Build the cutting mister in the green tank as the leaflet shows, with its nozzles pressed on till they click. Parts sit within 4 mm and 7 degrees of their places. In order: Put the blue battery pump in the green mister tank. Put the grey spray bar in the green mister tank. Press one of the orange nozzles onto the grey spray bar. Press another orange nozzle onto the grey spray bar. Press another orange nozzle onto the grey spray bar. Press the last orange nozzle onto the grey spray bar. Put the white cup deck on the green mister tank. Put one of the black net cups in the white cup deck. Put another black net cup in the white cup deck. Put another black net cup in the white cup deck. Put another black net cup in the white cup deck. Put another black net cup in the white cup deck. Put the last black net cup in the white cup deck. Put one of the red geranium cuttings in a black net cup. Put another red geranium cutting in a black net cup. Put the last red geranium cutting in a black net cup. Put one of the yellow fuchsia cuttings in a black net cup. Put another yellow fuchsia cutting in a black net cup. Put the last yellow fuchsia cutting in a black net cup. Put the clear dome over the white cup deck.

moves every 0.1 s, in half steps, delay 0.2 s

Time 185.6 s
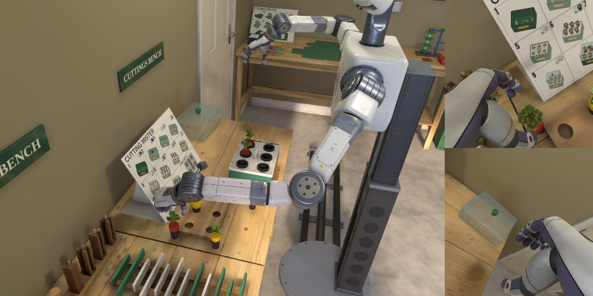C533 R539646669500600500404500526065t515507625i521587625m504587625r488588622l473588609e642605687 L458706476507597525591504459067t515494624i524412625m507412625r490460565l479461560e557657442

L498550502500502502500
L500572504
L498572502t500494500i500506500m500506500
L500564500t500497500i500501500m500501500
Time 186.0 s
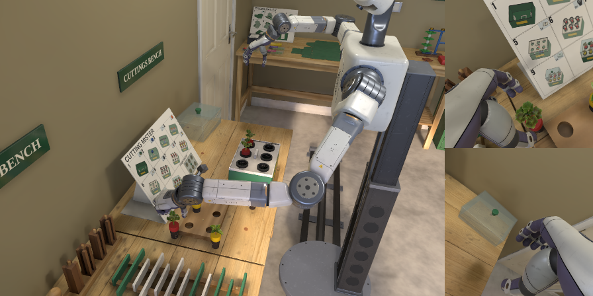C533 R539646669500600500404500526065t515507625i521587625m504587625r488588622l473588609e642605687 L458713476506597525591505459067t515494624i524412625m507412625r490460565l479461560e557659445

L500548500t500493500i500503500m500503500r500499499l500499499
L500536500t500491500i500510500m500509500r500500501l500499500
L500528500t500497500i500502500m500502500r500500501
L500516500t500492500i500504500m500504500r500500499l501500499
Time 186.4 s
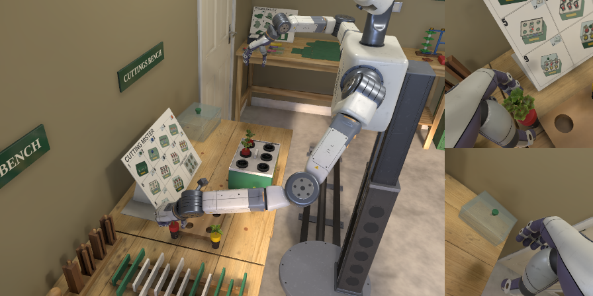C533 R539646669500600500404500526065t515507625i521587625m504587625r488588622l473588609e642605687 L458724476506597525591505458060t515490624i524415625m507415625r490460565l478461559e556662449

Lt500497500i500505500m500505500r499500500l501501500
Lt500497500i500505500m500505500
L500500500t500497500i500505500m500505500r500500501l500500501
Lt500496500i500506500m500505500
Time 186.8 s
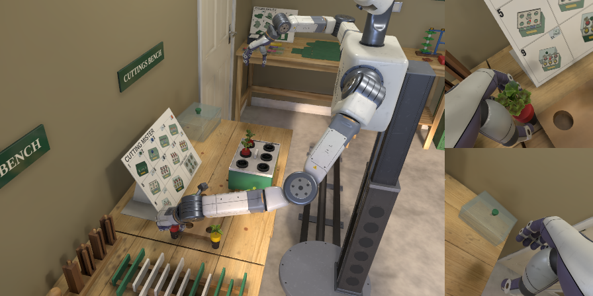C533 R539646669500600500404500526065t515507625i521587625m504587625r488588622l473588609e642605687 L458727476506597525591505458043t515481624i524424626m507423625r490460565l479461559e555663451

Lt500496500
Lt500496500i500506500m500505500
Lt500496500i500506500m500504500
Lt500501500i500501500m500505500
